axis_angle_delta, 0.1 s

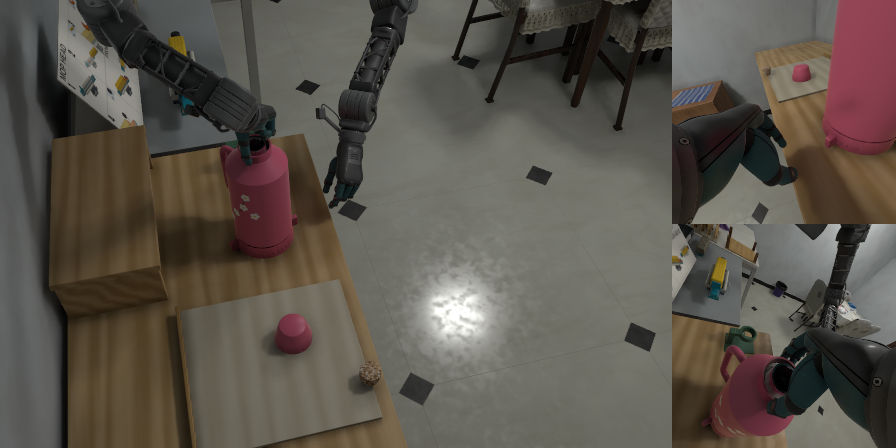R 559 -26 287, 1 0 -100, -85 53 0, 62, tips 15 9 125, 25 86 126, 7 85 125, -10 40 60. L 514 140 52, 1 -42 -91, -100 -3 0, 22, tips 15 -21 125, 15 -72 125, 6 -43 74, -10 -40 66. Base. Camera 1627 -118 1263, -64 16 -75, 24 97 0

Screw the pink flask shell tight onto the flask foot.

right position: -0.1 -0.1 -0.5; rotation: 0.00 0.00 -1.00 18.2; gripper: 4.7; thumb: 0.3 3.8 -0.8; index: -0.2 -2.0 -0.2; middle: -0.1 -2.0 -0.4; ring: 0.0 0.0 -0.1
left position: -0.1 0.0 0.0; gripper: 2.2; thumb: 0.0 0.0 0.0; index: -0.1 0.0 0.0; middle: 0.0 0.0 0.0; ring: 0.0 0.0 0.0
base: 0.0 0.0 0.0
